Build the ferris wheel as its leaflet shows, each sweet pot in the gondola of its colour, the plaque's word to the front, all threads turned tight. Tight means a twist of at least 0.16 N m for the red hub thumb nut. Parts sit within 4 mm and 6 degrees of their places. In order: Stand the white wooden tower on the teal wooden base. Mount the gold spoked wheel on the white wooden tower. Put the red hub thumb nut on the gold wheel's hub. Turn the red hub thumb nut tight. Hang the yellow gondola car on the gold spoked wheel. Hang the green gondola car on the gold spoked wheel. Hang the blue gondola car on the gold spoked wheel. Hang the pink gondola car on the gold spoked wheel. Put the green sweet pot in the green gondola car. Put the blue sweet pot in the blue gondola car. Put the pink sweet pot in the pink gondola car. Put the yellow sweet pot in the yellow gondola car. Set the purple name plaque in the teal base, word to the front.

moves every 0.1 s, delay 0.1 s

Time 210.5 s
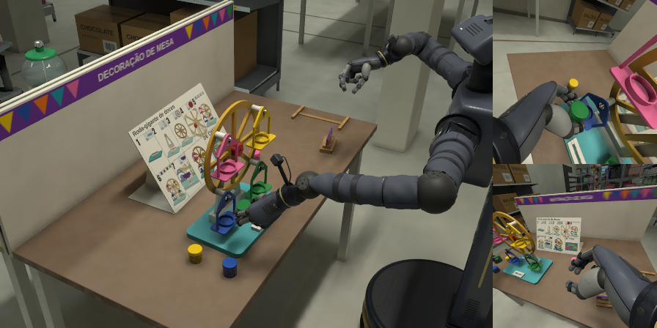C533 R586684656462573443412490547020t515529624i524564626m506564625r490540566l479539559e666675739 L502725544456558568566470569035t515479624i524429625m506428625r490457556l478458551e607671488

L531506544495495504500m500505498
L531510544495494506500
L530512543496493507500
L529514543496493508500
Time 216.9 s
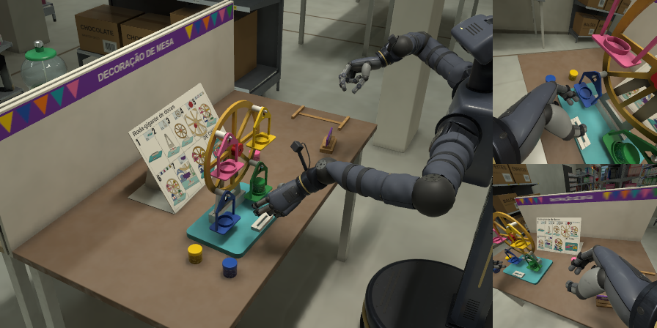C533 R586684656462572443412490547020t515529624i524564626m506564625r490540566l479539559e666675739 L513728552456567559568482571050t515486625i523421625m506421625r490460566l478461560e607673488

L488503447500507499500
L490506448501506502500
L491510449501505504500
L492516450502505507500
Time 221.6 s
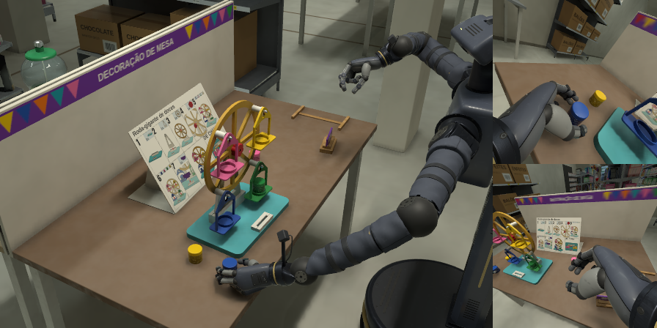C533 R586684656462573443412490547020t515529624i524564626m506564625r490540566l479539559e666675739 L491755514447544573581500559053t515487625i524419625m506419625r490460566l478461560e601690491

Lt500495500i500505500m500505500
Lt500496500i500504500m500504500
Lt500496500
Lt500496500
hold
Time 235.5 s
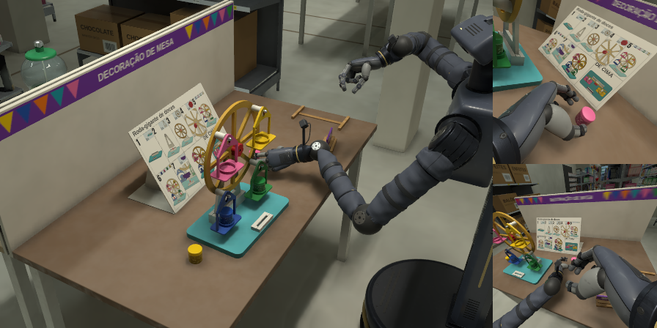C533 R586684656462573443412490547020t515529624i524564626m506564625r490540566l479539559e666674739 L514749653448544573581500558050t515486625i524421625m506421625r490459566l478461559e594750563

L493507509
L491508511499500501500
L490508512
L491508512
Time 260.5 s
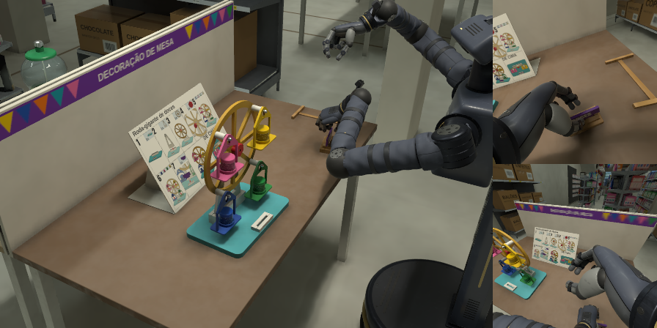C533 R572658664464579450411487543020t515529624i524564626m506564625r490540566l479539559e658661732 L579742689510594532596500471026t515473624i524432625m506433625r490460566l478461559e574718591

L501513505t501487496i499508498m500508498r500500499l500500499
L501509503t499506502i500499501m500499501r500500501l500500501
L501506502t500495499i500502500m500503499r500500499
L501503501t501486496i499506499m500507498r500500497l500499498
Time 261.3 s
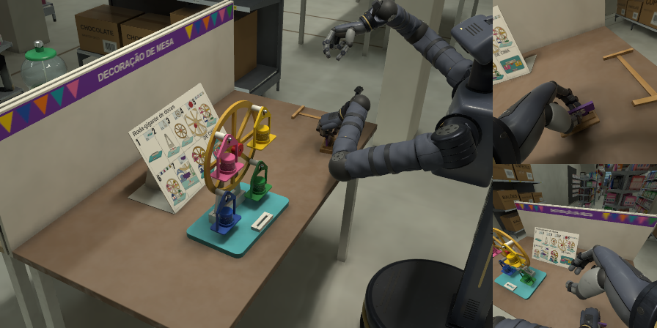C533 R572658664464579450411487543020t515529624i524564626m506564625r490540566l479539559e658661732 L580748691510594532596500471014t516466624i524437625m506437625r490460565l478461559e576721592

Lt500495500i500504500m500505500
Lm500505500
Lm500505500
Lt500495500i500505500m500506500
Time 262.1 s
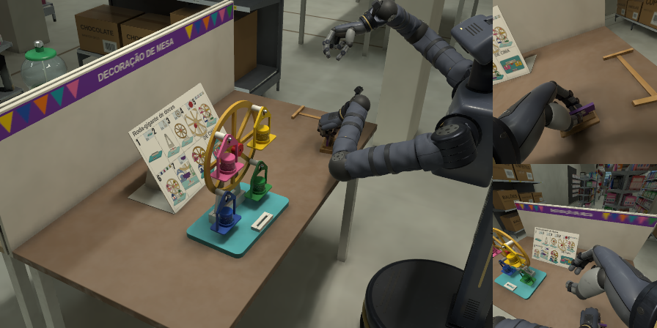C533 R572658664464579450411487543020t515529624i524564626m506564625r490540566l479539559e658661732 L580748691510594532596500471005t515463625i524443626m506444626r490460566l478461560e576721592

Lt500493498i499504499m500504498l501500499
Lt502476490i497509495m499510494r500500498l501500498
Lt505462480i496515492m498517490r500500497l501500497
Lt506460476i495518490m498519488
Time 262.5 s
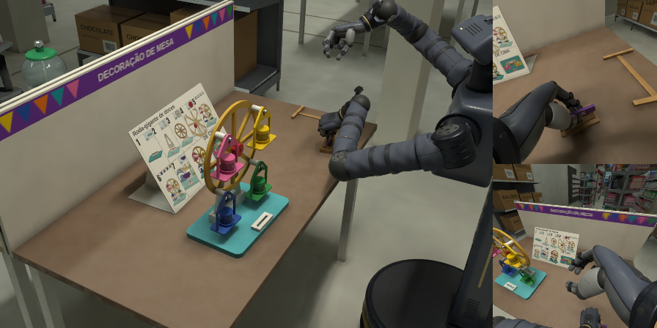C533 R572658664464579450411487543020t515529624i524564626m506564625r490540566l479539559e658661732 L580748691510594532596500471002t515462625i524446626m506445625r490460565l479461559e576721592

Lt506461477i495519490m498520488r500500497l501500497
Li493518491r500500497
Li492517492l500500498
Li494518491r500500497l500500498
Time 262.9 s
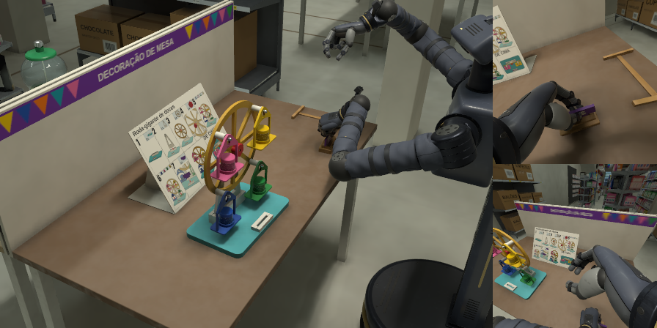C533 R572658664464579450411487543020t515529624i524564626m506564625r490540566l479539559e658661732 L580748691510594532596500471000t514460624i525447625m506445625r491460562l479461556e576721592

hold
Li495520490r500499497l500499498
hold
hold
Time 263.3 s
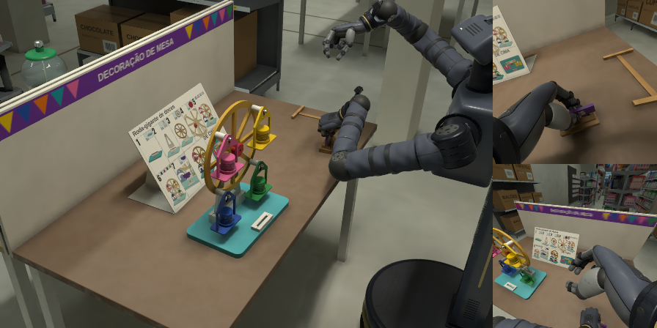C533 R572658664464579450411487543020t515529624i524564626m506564625r490540566l479539559e658661732 L580748691510594532596500471000t514460624i524446625m505445625r491460559l479460554e576721592

Lt508462478r499499499l500499498
hold
hold
Lr500499499l500499499
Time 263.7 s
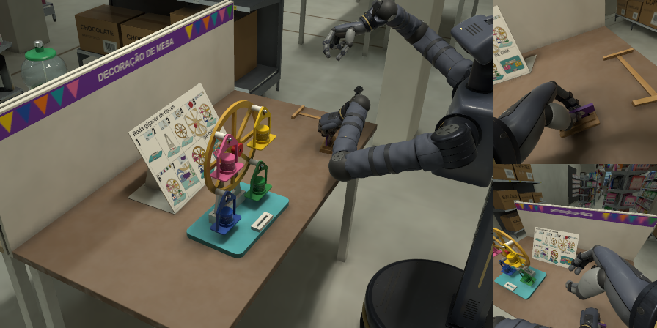C533 R572658664464579450411487543020t515529624i524564626m506564625r490540566l479539559e658661732 L580748691510594532596500471000t514460624i522445625m505445625r490459557l478459551e576721592

L500498500
L500490500
L501481500e495488503
L501476500
L499476498
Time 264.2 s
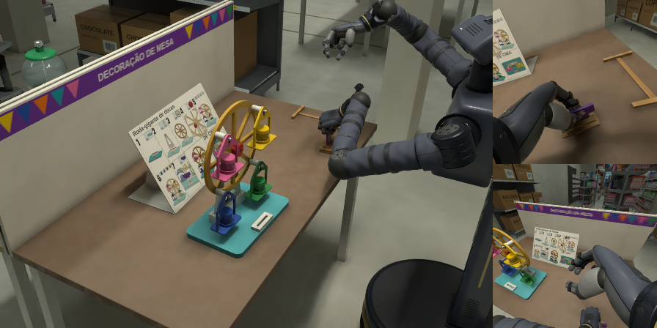C533 R572658664464579450411487543020t515529624i524564626m506564625r490540566l479539559e658661732 L580746691510594533596500471000t514460624i522445625m505445625r490458556l478458551e576719593

L494480492500501500500
L488485483
L482490470500500499500
L479495459500500498500
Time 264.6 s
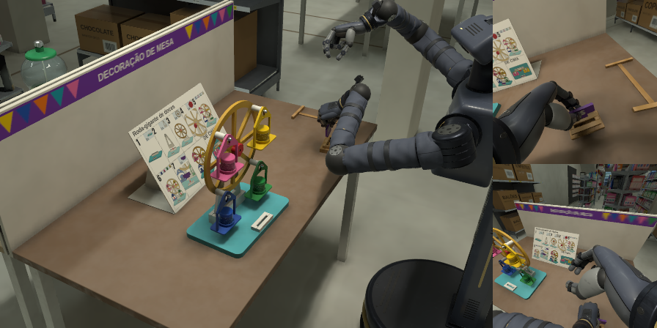C533 R572658664464579450411487543020t515529624i524564626m506564625r490540566l479539559e658661732 L577736688510594532595500470000t514460624i522445625m505446625r490458556l478458551e573715591

L479498453501501498500e487502450
L480499451e490501447
L482499450500501499500e494500446
L483499449500501499500e498499445
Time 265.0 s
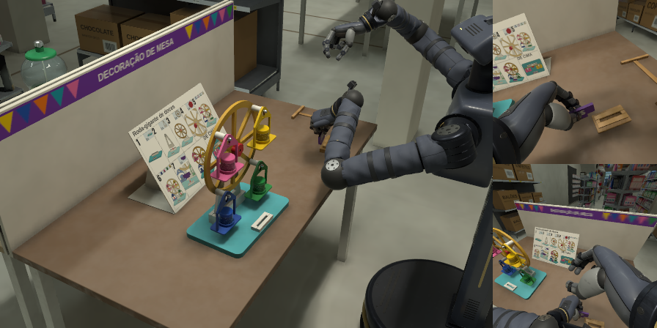C533 R572658664464579450411487543020t515529624i524564626m506564625r490540566l479539559e658661732 L570734671512593533595499469000t514460624i522445625m505446625r490458556l478458551e568716570

L483500449500501499500e501497443
L483501449500501499500e505495442
L483501450500502499500e509492442
L482500450500502499500
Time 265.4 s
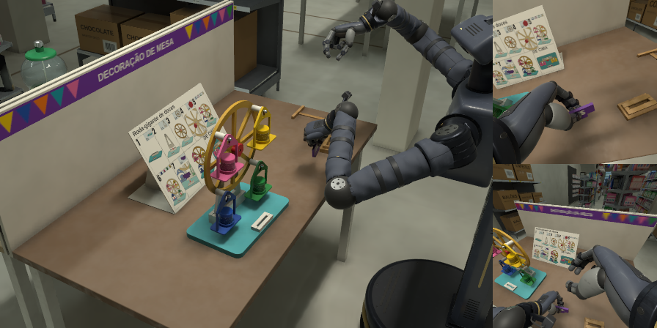C533 R572658664464579450411487543020t515529624i524564626m506564625r490540566l479539559e658661732 L561734646514593534595498468000t514460624i522445625m505446625r490458556l478458551e568715546

L482500450500502499500t507463479r500499500
L481500450500502499500
L480500450500502500500
L479500451500502500500
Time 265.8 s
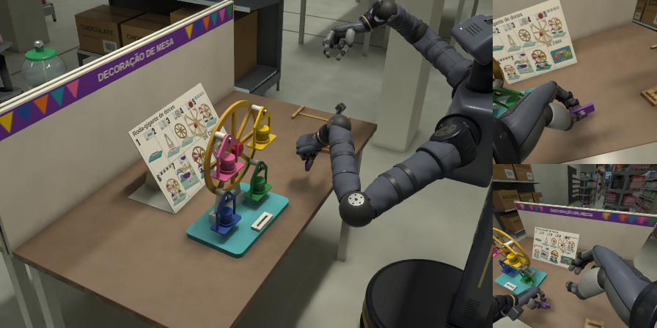C533 R572658664464579450411487543020t515529624i524564626m506564625r490540566l479539559e658661732 L554734625516593534594497465000t514460624i522445625m505446625r490457556l478458551e576710521

L478501452500502500500
L476501452499503500500
L474500453499503500500
L472501454500503500500
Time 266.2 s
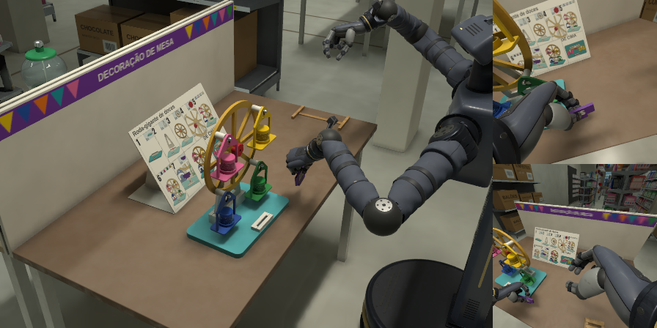C533 R572658664464579450411487543020t515529624i524564626m506564625r490540566l479539559e658661732 L544735603517593532592497462000t514460624i522445625m505446625r490457556l478458551e587700503

L471501455500503501500
L469502457500504501500
L467503459500504501500
L466504462499504502500
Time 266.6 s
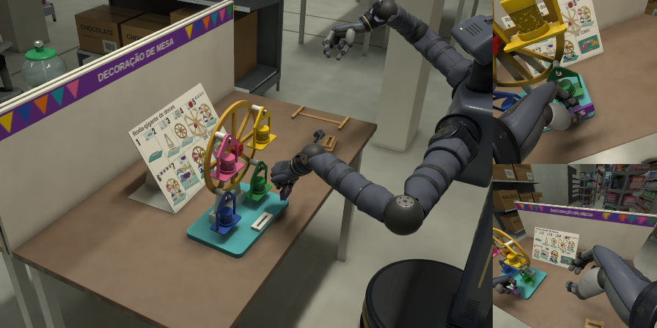C533 R572658664464579450411487543020t515529624i524564626m506564625r490540566l479539559e658661732 L532735584518593532590497457000t514460624i522445625m505446625r490457556l478458551e595692495

L469504469499504502500
L475505476499504502500
L482506484
L488506490500502501500
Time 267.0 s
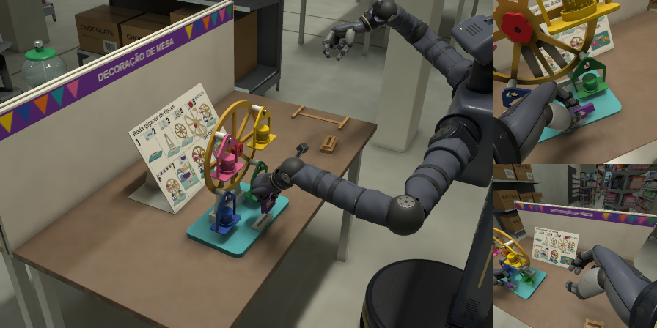C533 R572658664464579450411487543020t515529624i524564626m506564625r490540566l479539559e658661732 L519737570518594530588499452000t514460624i522445625m505446625r490457556l478458551e595693495

L493505496500502501500
L496504498
hold
L500501500
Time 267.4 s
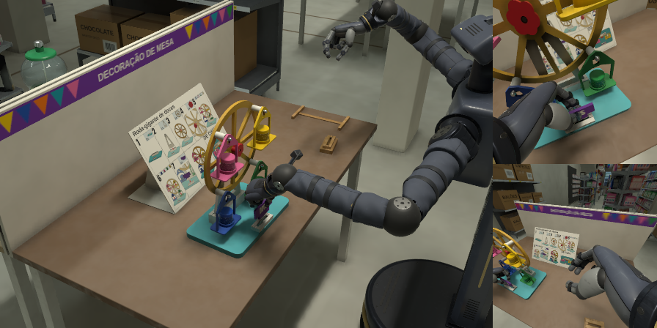C533 R572658664464579450411487543020t515529624i524564626m506564625r490540566l479539559e658661732 L515739567517594530586500450000t514460624i522445625m505446625r490457556l478458551e594694496

hold
hold
L501504500502500503500
L501508500503500505500
L501508500503500505500
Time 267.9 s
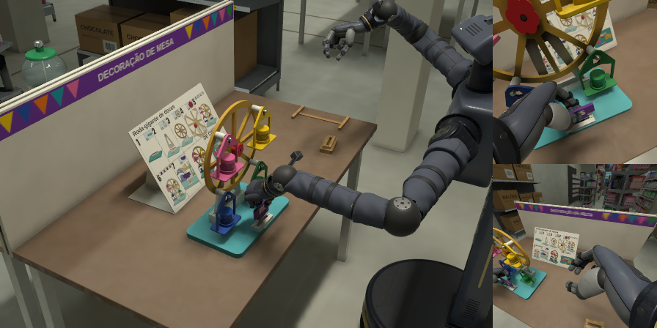C533 R572658664464579450411487543020t515529624i524564626m506564625r490540566l479539559e658661732 L515740567516594531586502450000t514460624i522445625m505446625r490457556l478458551e594694496

L501506501503500504500
L501504500
hold
L500501500
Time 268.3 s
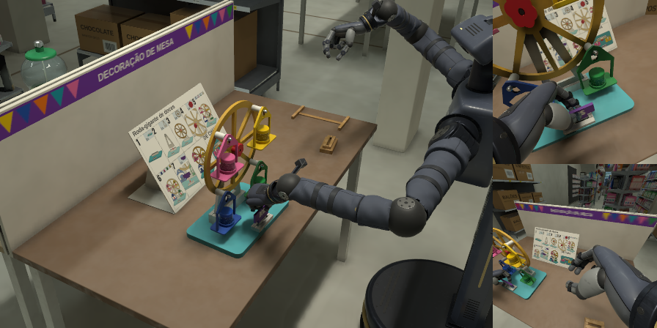C533 R572658664464579450411487543020t515529624i524564626m506564625r490540566l479539559e658661732 L515743567510593534586509450000t514460624i522445625m505446625r490457556l478458551e596693494

hold
hold
hold
L500502500
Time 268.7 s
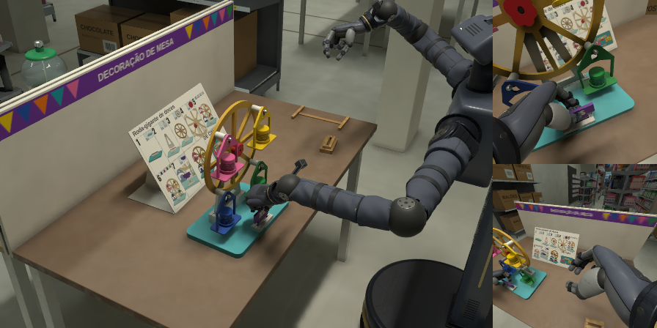C533 R572658664464579450411487543020t515529624i524564626m506564625r490540566l479539559e658661732 L515744567510593534586509450000t514460624i522445625m505446625r490457556l478458551e596693494

L500505500t506463479m499521487
L500507500501500501500
L500507500
L500506500
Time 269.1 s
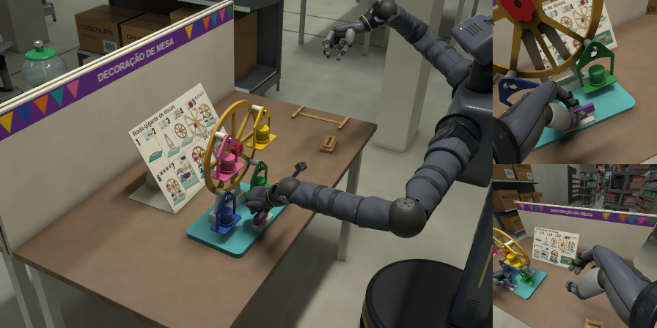C533 R572658664464579450411487543020t515529624i524564626m506564625r490540566l479539559e658661732 L515745567510593535586509450000t514460624i522445625m506446625r490457556l478458551e596694494

L500505500
L500506500
L500505500
hold
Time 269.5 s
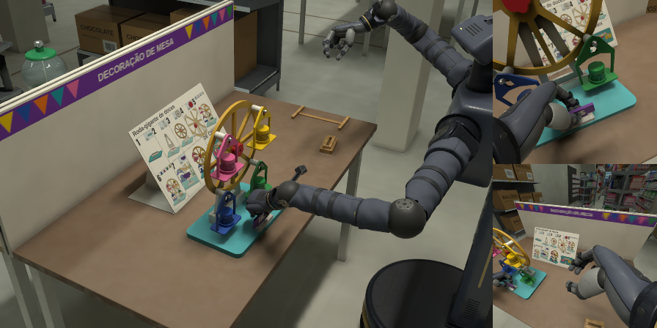C533 R572658664464579450411487543020t515529624i524564626m506564625r490540566l479539559e658661732 L515748567510593535586510450000t514460624i522445625m506446625r490457556l478458551e596694494

hold
Lt504471486i498516493m498516491
Lt501490496i500506498m499506497
Lt500501500i499499500m499499500
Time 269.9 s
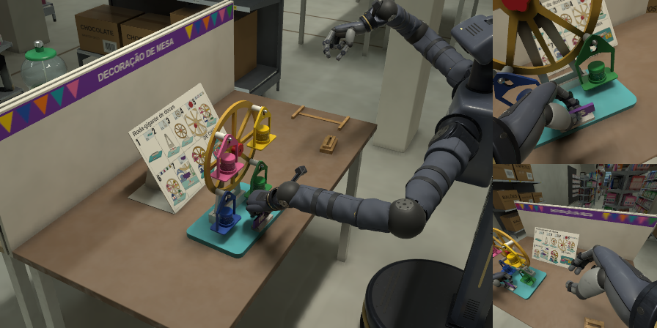C533 R572658664464579450411487543020t515529624i524564626m506564625r490540566l479539559e658661732 L515749567509593535586510450000t515460624i524445625m508446625r490457556l478458551e596694494

Lt499502500i499498500m499498500
Lt500502500i500497500m500497500
Lt500503500i500496500m500496500
Lt500508500i500492500m500491500r500501502l500502504
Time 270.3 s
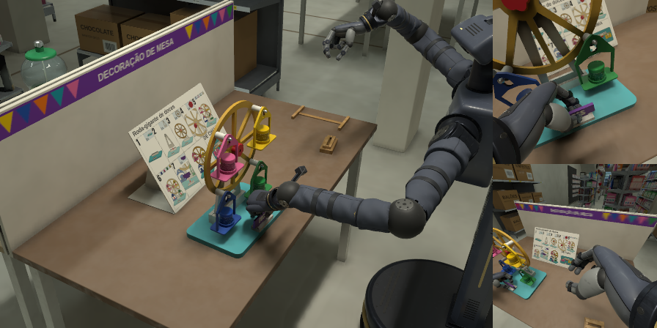C533 R572658664464579450411487543020t515529624i524564626m506564625r490540566l479539559e658661732 L515749567509593535586510450006t514463624i523443625m507443625r490457556l478458551e596694494

Li500494500m500493500r500502506l500501503
Lr500501504l501502506
Lr500501503l500501503
Lr500500502l500500503
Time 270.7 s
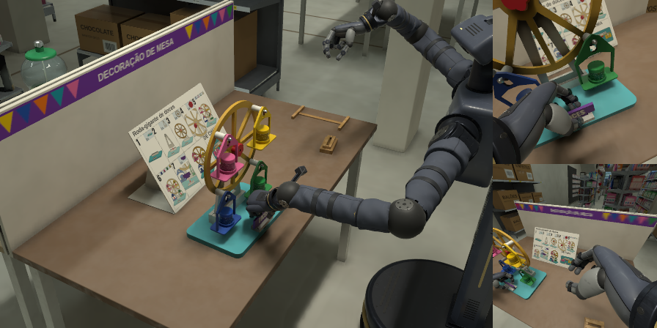C533 R572658664464579450411487543020t515529624i524564626m506564625r490540566l479539559e658661732 L515749567509593535586510450020t514471624i523436625m507435625r490459561l478460555e596694494

Ll500500502
Lr500500502
L500498500r500500502
L500496499l501500501
L499490497r500500502
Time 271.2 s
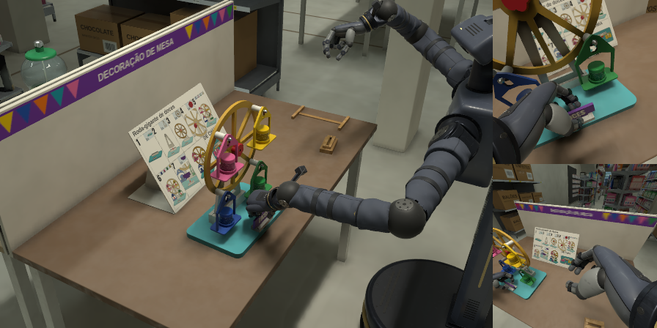C533 R572658664464579450411487543020t515529624i524564626m506564625r490540566l479539559e658661732 L515748567510593535586510450020t514471624i523436625m507435625r490459563l478460558e596694494

L499485494l500500501
L499481493l500501501
L501480493r500501501
L509480491
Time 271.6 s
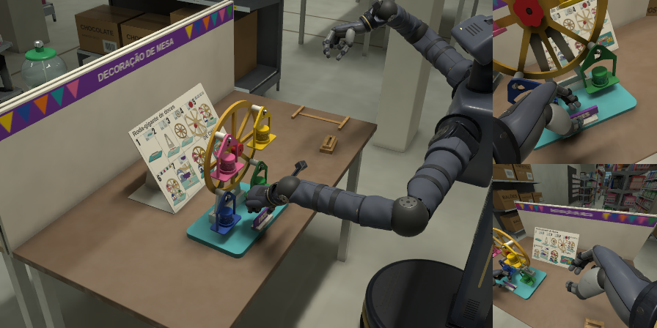C533 R572658664464579450411487543020t515529624i524564626m506564625r490540566l479539559e658661732 L514742565509593535586510450020t514471624i523436625m507435625r490459565l479461559e597692493

L518481489500501500500
L523484488
L523488488
L517492490
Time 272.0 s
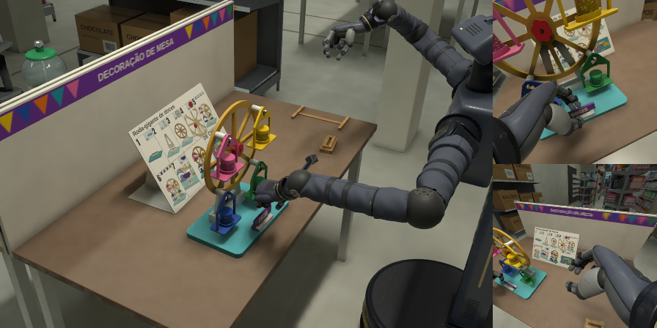C533 R572658664464579450411487543020t515529624i524564626m506564625r490540566l479539559e658661732 L522734560509593535586510450020t514471624i523436625m507435625r490460566l479461560e603683489

L509494493500499499500e509491496
L503495495
R500500500 L501496496
hold
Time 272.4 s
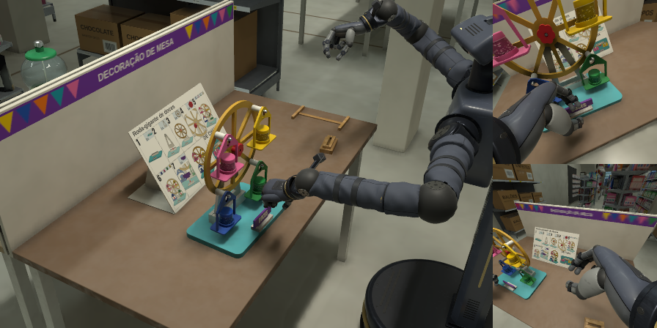C533 R572658664464579450411487543020t515529624i524564626m506564625r490540566l479539559e658661732 L526732557510593535586510450020t514471624i523436625m507435625r490460566l479461560e608677487

hold
hold
hold
hold
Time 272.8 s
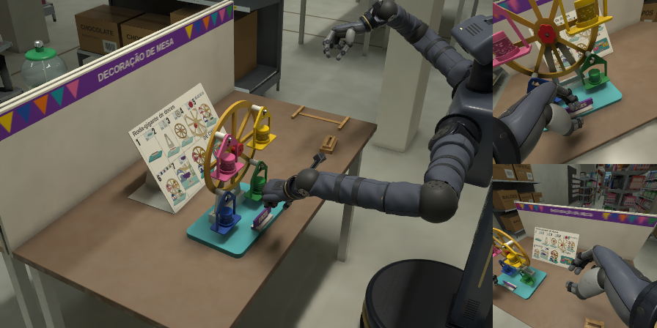C533 R572658664464579450411487543020t515529624i524564626m506564625r490540566l479539559e658661732 L526731557510593535586509450020t514471624i523436625m507435625r490460566l479461560e609676487

hold
hold
hold
hold
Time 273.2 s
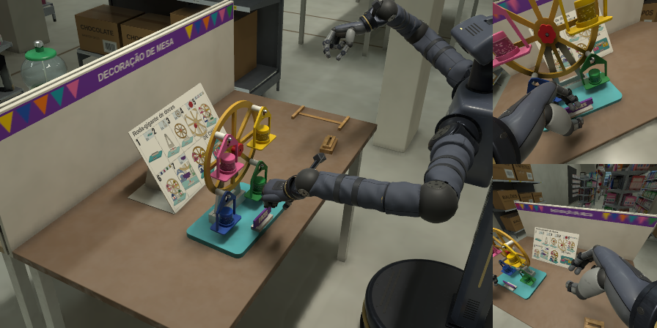C533 R572658664464579450411487543020t515529624i524564626m506564625r490540566l479539559e658661732 L526731557510593535586509450020t514471624i523436625m507435625r490460566l479461560e608676487

done
